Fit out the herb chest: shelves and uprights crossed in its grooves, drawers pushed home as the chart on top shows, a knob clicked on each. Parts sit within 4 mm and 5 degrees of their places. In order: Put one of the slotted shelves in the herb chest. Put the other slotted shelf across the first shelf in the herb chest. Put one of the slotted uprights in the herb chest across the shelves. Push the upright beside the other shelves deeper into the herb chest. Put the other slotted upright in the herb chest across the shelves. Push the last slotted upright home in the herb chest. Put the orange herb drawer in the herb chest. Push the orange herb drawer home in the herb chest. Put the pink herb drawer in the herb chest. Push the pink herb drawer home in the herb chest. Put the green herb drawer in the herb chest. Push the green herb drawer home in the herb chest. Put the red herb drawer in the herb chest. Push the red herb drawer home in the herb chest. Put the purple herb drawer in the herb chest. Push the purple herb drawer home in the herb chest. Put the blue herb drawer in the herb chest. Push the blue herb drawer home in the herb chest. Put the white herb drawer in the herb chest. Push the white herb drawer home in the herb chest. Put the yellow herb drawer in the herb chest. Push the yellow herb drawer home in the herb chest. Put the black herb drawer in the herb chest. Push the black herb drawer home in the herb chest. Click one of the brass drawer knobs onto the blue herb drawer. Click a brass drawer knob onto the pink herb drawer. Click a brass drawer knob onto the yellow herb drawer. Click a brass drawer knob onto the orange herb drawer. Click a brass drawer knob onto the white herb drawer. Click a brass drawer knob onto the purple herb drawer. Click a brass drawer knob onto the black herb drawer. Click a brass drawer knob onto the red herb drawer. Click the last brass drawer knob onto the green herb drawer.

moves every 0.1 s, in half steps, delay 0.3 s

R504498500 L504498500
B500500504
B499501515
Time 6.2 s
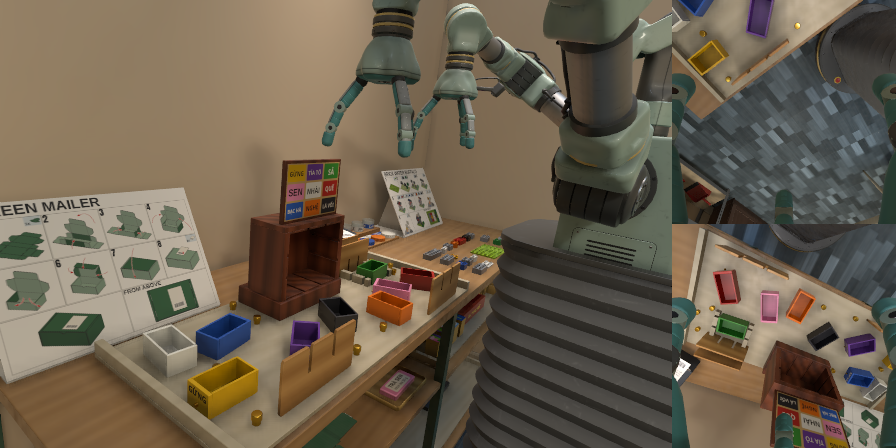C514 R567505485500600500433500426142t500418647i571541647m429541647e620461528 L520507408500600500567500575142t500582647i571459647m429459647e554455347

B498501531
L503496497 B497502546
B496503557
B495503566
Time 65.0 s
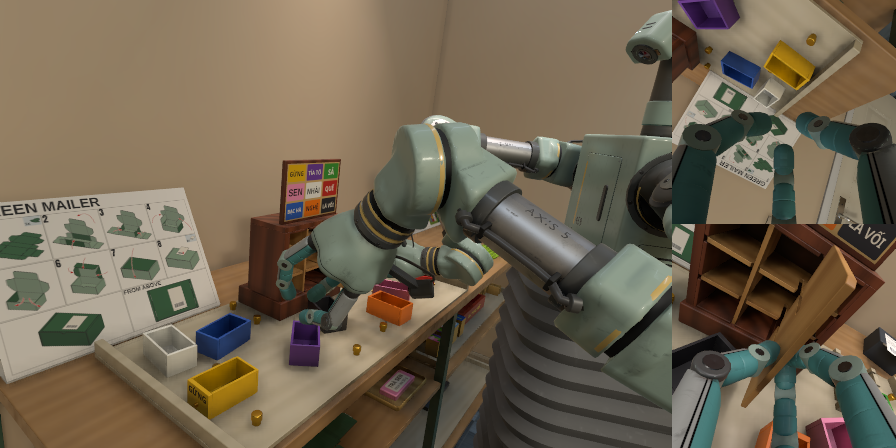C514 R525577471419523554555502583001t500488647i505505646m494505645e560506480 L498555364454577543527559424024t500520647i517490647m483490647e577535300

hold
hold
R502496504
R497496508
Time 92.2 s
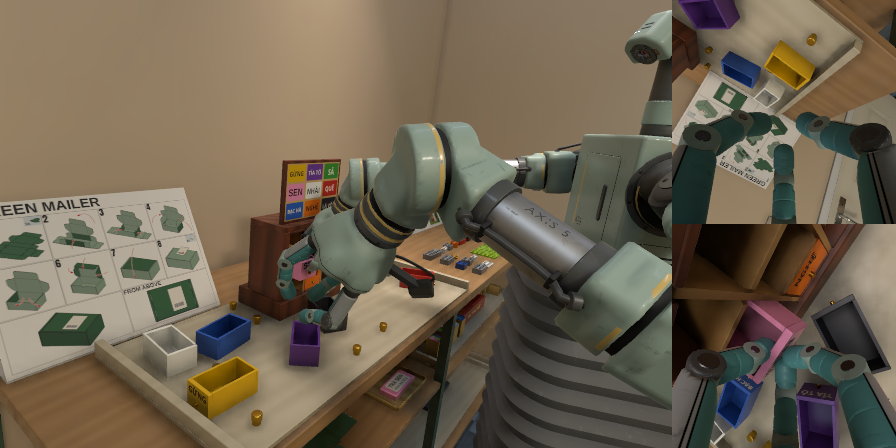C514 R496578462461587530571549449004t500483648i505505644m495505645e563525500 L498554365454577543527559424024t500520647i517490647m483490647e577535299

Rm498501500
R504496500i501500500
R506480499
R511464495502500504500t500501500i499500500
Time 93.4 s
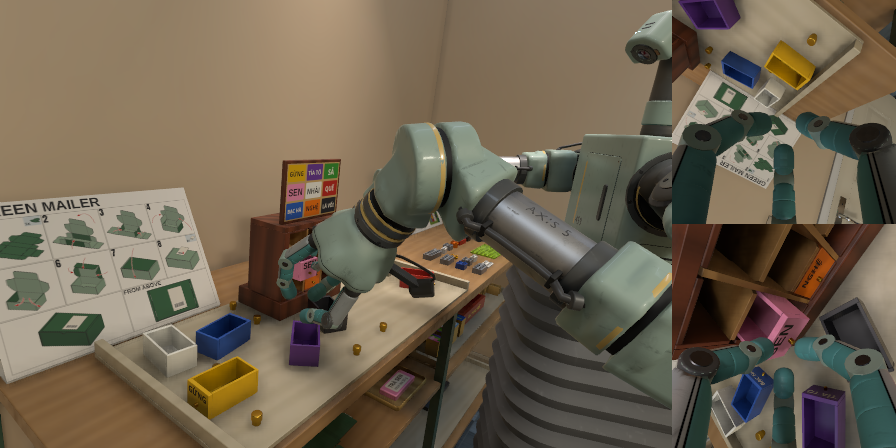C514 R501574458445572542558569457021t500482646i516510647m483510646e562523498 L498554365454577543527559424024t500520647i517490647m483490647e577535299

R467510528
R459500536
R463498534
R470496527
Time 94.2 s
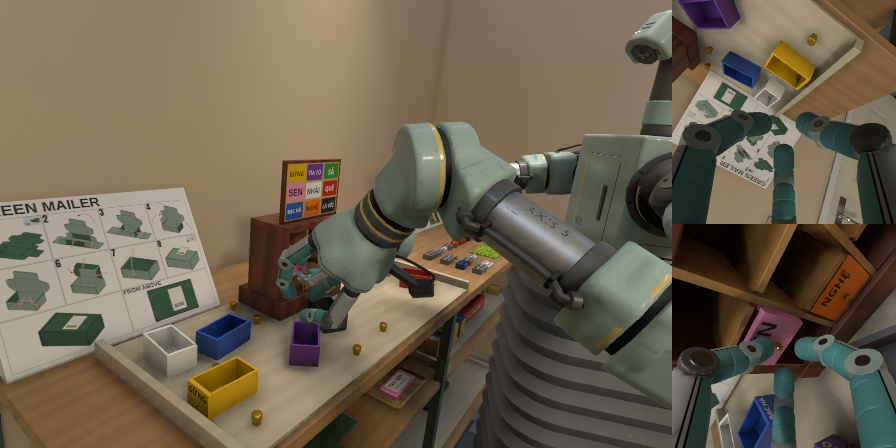C514 R493582464432553551542585469021t500482646i516510647m483510646e562530495 L498554365454577543527559424024t500520647i517490647m483490647e577535300

Rt500498501
hold
R515494495
R536490484497498499500t500497501
R561484490486492493500t500497501i502500500m499500500
R583478513469482485500t500499500
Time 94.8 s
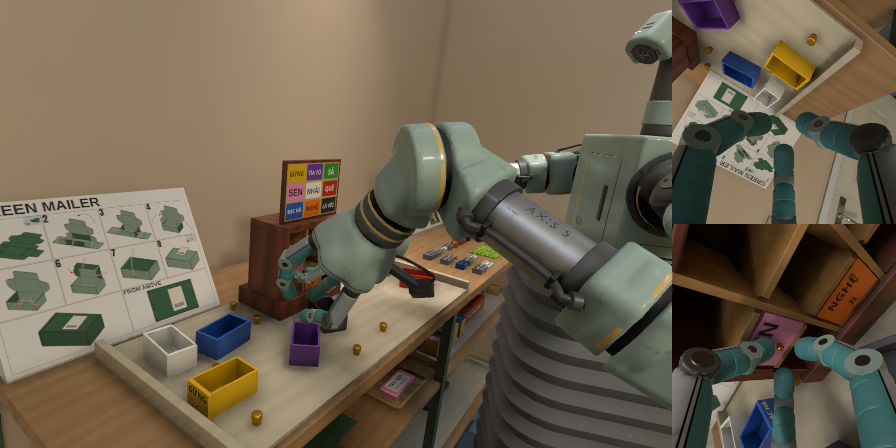C514 R492581465432553551542585469020t500483646i516510647m483510646e562530495 L498554365454577543527559424024t500520647i517490647m483490647e577535300

R598472548453474478500
R611470575438468471500
R615474595434468466500
R615480608433472462500
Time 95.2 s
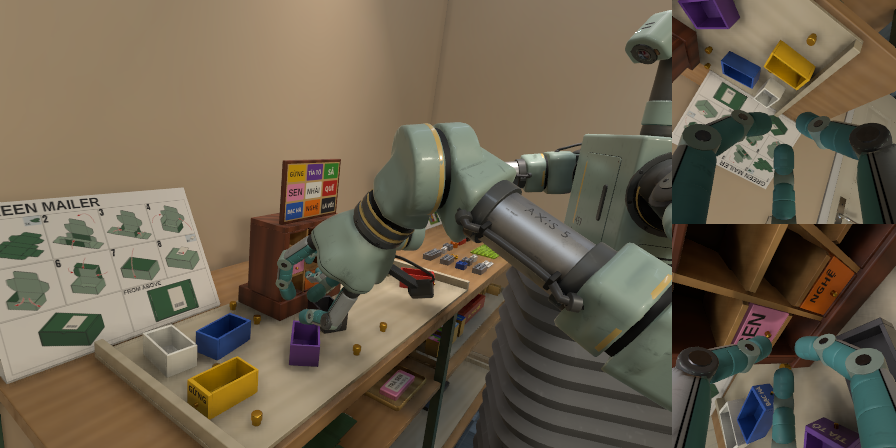C514 R500580463432558544547581465023t500480647i517510647m483510646e563528502 L498555364454577543527559424024t500520647i517490647m483490647e577535300

R609490620438480460500
R602500629444488459500
R590510637454498457500
R578518647464510455500
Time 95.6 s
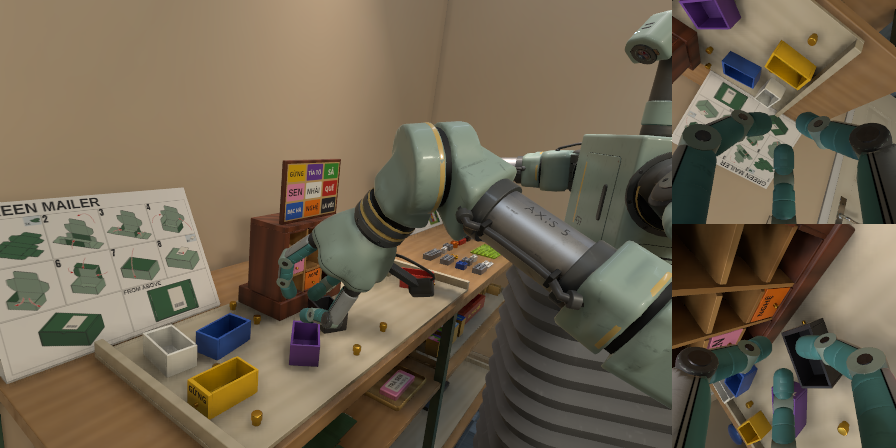C514 R518577476440580507567554450024t500480647i518510647m482510646e580525537 L498554365454577543527559424024t500520647i517490647m483490647e577535300

R565522653477520453500
R553526656488530455500
R542524656502536455500
R532522657515544456500
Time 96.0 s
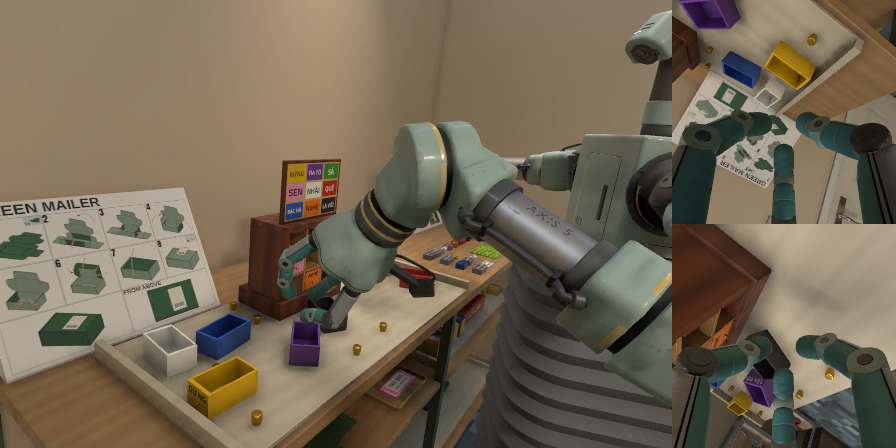C514 R535579498462591481578520441024t500480647i518510647m482510646e607524560 L498554365454577543527559424024t500520647i517490647m483490647e577535299

R520518647523544459500
R515516629526542466500
R510522599523532474500
R506532561517522484500
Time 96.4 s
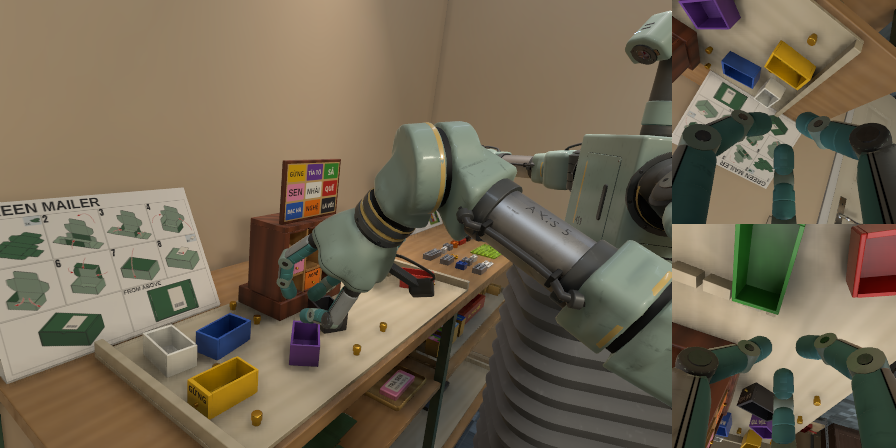C514 R543584526483597483567499426024t500480647i518510647m482510646e617521565 L498554365454577543527559424024t500520647i517490647m483490647e577535300

R503534531
R503524512
hold
hold
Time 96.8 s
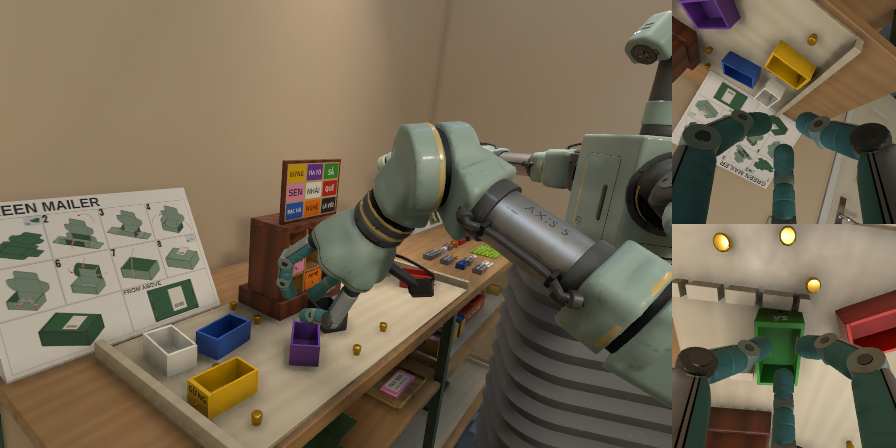C514 R545588545499600498550499413024t500480647i518510647m482510646e614519564 L498554365454577543527559424024t500520647i517490647m483490647e577535300

hold
hold
hold
hold
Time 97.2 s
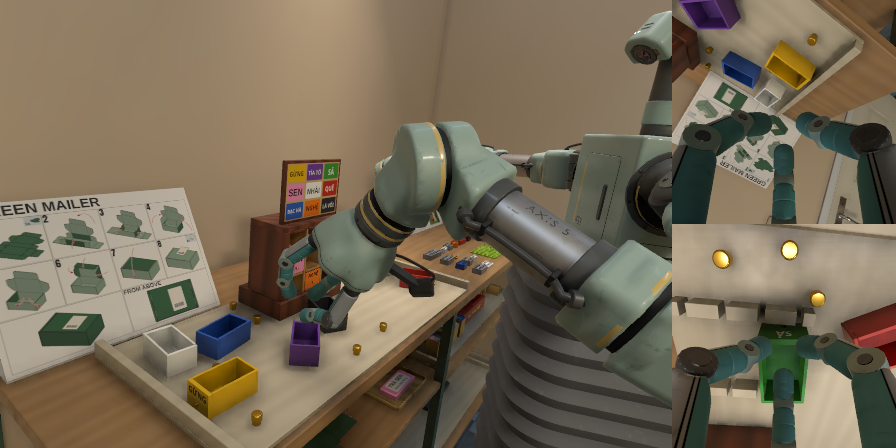C514 R546591546500600500548500412024t500480647i518510647m482510646e613521563 L498554365454577543527559424024t500520647i517490647m483490647e577535300

R501498497
hold
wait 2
R503514501500502500500
R504530500
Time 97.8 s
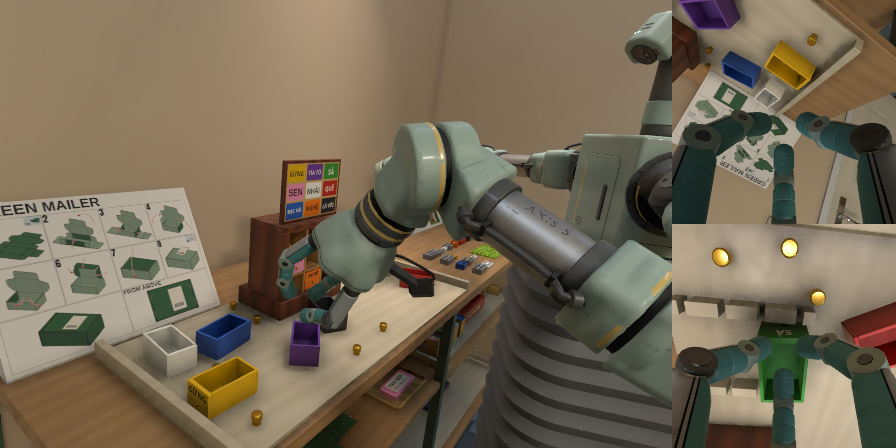C514 R545591546500600500548500412024t500480647i518510647m482510646e613521563 L498554365454577543527559424024t500520647i517490647m483490647e577535300

R504540500502504499500
R503534501
R503528501
R503522501t500504500i496498500m504498500
R503522501t500505500i495498500
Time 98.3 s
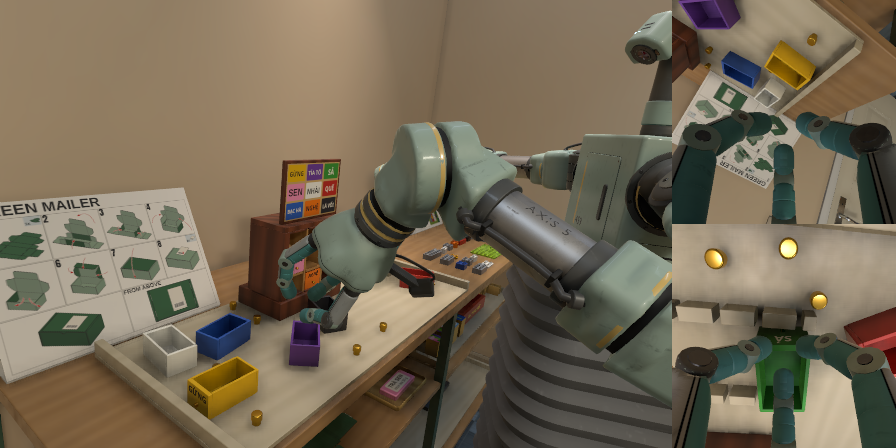C514 R546595546500600500547500412024t500480647i518510647m482510646e613523563 L498554365454577543527559424024t500520647i517490647m483490647e577535300

R503520501t500505500i495498500m504498500
R503514501t500505500i495498500m504498500
Rt500505500i495497500m504498500
Rt500505500i495497500m504498500
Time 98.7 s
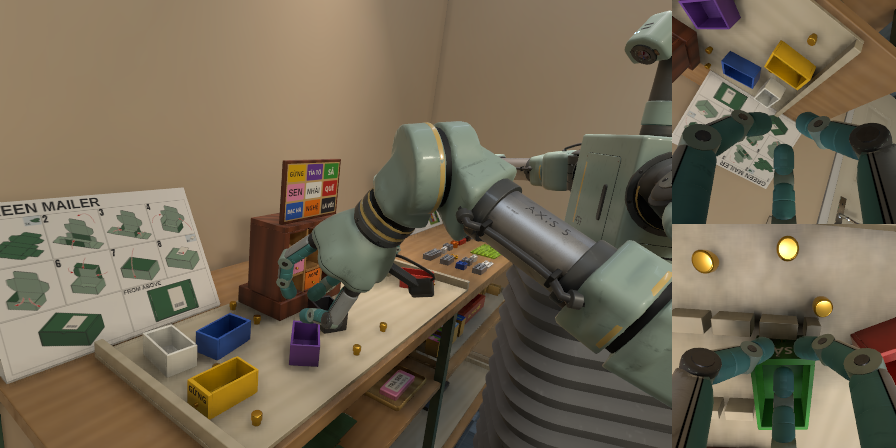C514 R546600546500600500546500411018t500483647i515508647m485508647e612525562 L498554365454577543527559424024t500520647i517490647m483490647e577535300

Rt500500499i495497500m500500499
Rt500499499i494497499m500500499
Rt500502499i497499499m503499499
Rt500511495i488494492m514492493
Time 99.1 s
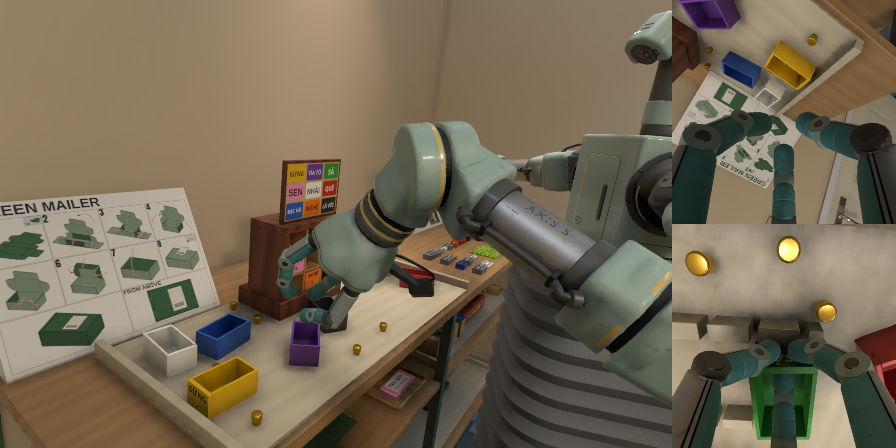C514 R546602546500600500546500411009t500488647i511506647m488507647e612526562 L498554365454577543527559424024t500520647i517490647m483490647e577535300

Rt500519490i478488483m524487485
Rt500520489i476488481m526485482
Rt500515492i481491487m521487486
R502484499t500518489i478489483m525485482
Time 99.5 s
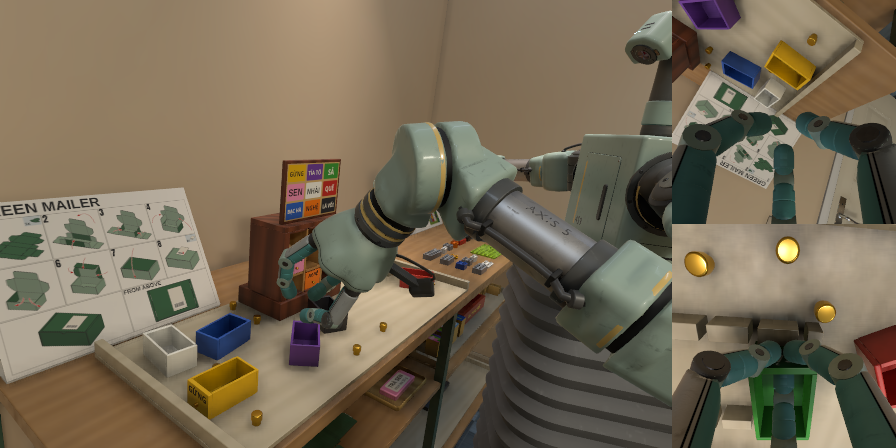C514 R546602546500600500546500411005t500490646i508503647m488507647e612526562 L498554365454577543527559424024t500520647i517490647m483490647e577535300

R501460497500498500500t500520487i476488480m527483479
R499434487500504500500t500521487i475487479m528483478
R499416468501516502500
R496408438499536503500t500515491i480491486m522486484
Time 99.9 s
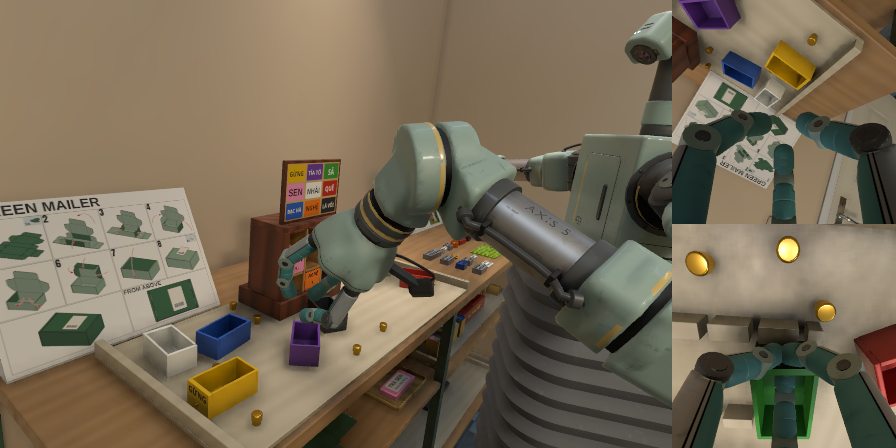C514 R546601546500600500546500411002t500492645i506501645m489507646e612526562 L498554365454577543527559424024t500520647i517490647m483490647e577535300

R495402406498554501500t500516491i479491485m524485483e465434485 Le495506504
R496402383500568500500t500515491i481491486m521485485
R499406371500576500500i480491486
R503416365500580500500t500517489i478490483m524484482
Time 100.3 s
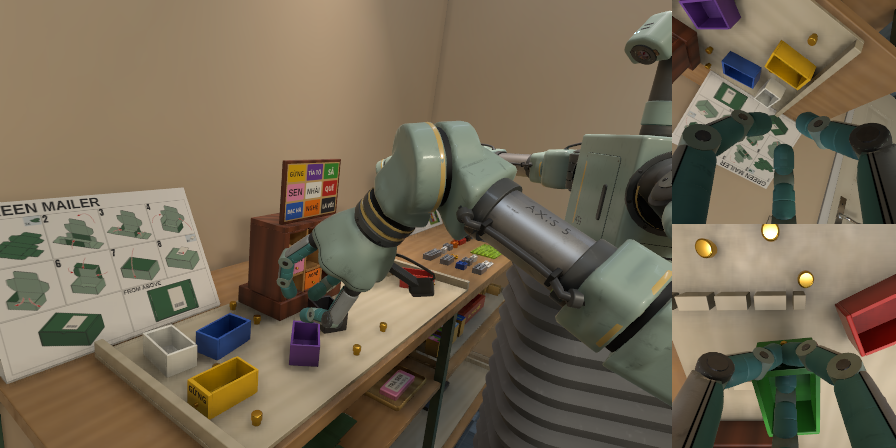C514 R545588540499600500535501406002t500492645i506501645m490508646e612520563 L498554365454577543527559424024t500520647i517490647m483490647e577535300

R505424361498584501500t500519487i475489480m526483479
R502434359498586501500t500520487i474488479m527482478
R497444357498590501500
R482456359498594501500
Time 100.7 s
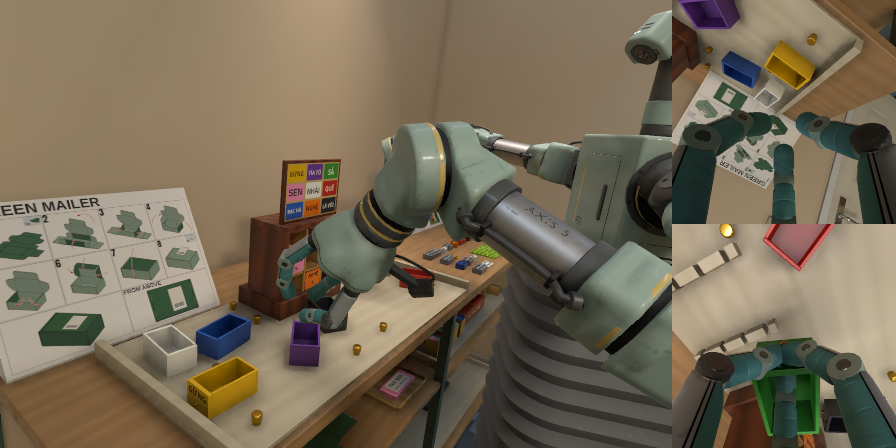C514 R544573517499600501492501400001t500492645i506501645m490508646e604507558 L498554365454577543527559424024t500520647i517490647m483490647e577535300

R469470365499598503500
R454482380500594504500
R447494401500586504500
R443502433500566504500
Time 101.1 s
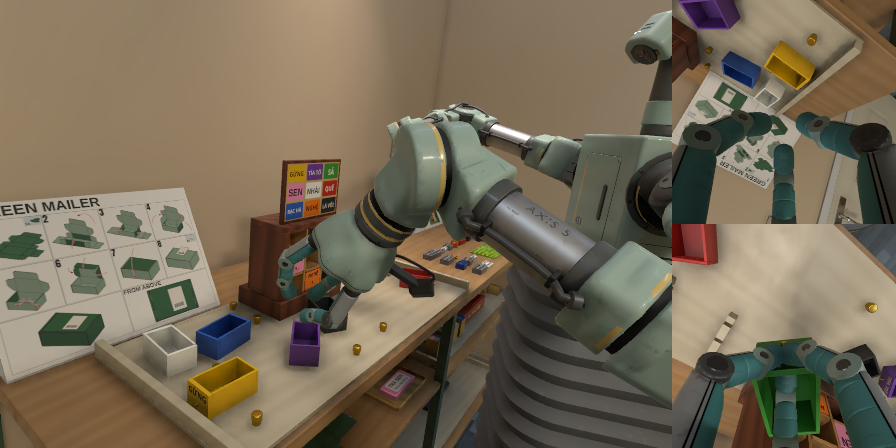C514 R542564493499600501442500418001t500493645i506501645m490508646e591493546 L498554365454577543527559424024t500520647i517490647m483490647e577535300

R447504471499544503500
R461504496499524503500t500518489i477489482m525483481
Rt500513492i482492487m520486486
hold
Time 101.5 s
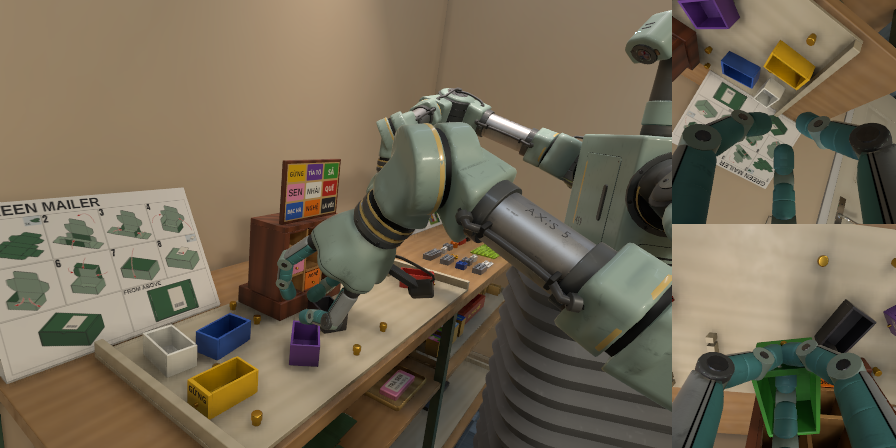C514 R533563477498600503411499454001t500493645i506501645m490508646e579486529 L498555364454577543527559424024t500520647i517490647m483490647e577535300

Rt500514492
hold
hold
hold
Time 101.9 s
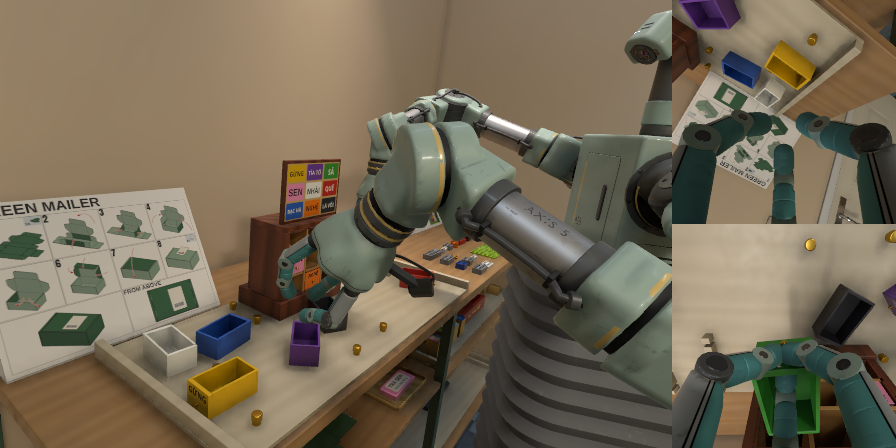C514 R529564477497600502408498461002t500492645i506501645m490508646e577486525 L498554365454577543527559424024t500520647i517490647m483490647e577535300

hold
R502498504
R504498505
hold
R503496503
hold
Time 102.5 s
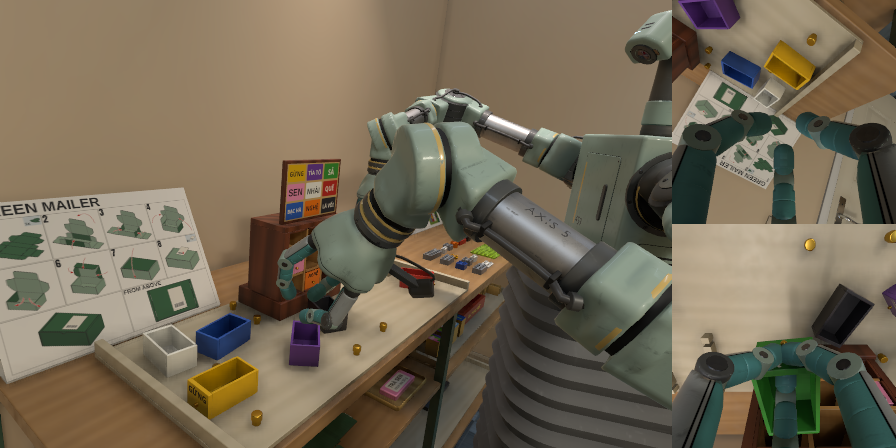C514 R529564477497600502408498460002t500492645i506501645m490508646e577486526 L498554365454577543527559424024t500520647i517490647m483490647e577535300

hold
hold
R501498502502512504500
R502496504502524505500
R502496504502522505500
